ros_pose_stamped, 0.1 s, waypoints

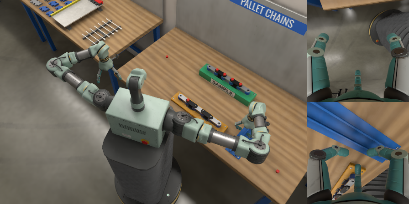R 283 -562 896, 0 1 -100, -91 41 0, 46, tips 0 -31 133, 27 16 133, -26 15 133. L 331 360 1009, 0 0 -100, 0 -100 0, 142, tips 0 82 147, 71 -41 147, -71 -41 147. Base. Camera -574 -346 2294, 51 23 -83, 35 -94 -4
right_pose: {position: {x: 0.2826, y: -0.5625, z: 0.8961}, orientation: {x: -0.544, y: 0.839, z: 0.004, w: 0.002}}
right_gripper: {position: 0.0461}
right_thumb: {thumb_x: 0.0000, thumb_y: -0.0314, thumb_z: 0.1330}
right_index: {index_x: 0.0272, index_y: 0.0156, index_z: 0.1328}
right_middle: {middle_x: -0.0263, middle_y: 0.0151, middle_z: 0.1327}
left_pose: {position: {x: 0.3311, y: 0.3600, z: 1.0094}, orientation: {x: 1.000, y: 0.000, z: -0.001, w: 0.000}}
left_gripper: {position: 0.1421}
left_thumb: {thumb_x: 0.0000, thumb_y: 0.0820, thumb_z: 0.1466}
left_index: {index_x: 0.0711, index_y: -0.0410, index_z: 0.1465}
left_middle: {middle_x: -0.0711, middle_y: -0.0410, middle_z: 0.1465}
base: {forward: 0.0000, left: 0.0000, turn_left: 0.000}

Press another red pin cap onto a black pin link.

right_pose: {position: {x: 0.2629, y: -0.6474, z: 0.8846}, orientation: {x: -0.543, y: 0.840, z: -0.002, w: -0.001}}
right_gripper: {position: 0.0465}
right_thumb: {thumb_x: 0.0000, thumb_y: -0.0306, thumb_z: 0.1329}
right_index: {index_x: 0.0271, index_y: 0.0155, index_z: 0.1329}
right_middle: {middle_x: -0.0265, middle_y: 0.0153, middle_z: 0.1322}
left_pose: {position: {x: 0.3312, y: 0.3607, z: 1.0092}, orientation: {x: 1.000, y: 0.000, z: -0.001, w: 0.001}}
base: {forward: 0.0001, left: 0.0002, turn_left: 0.000}
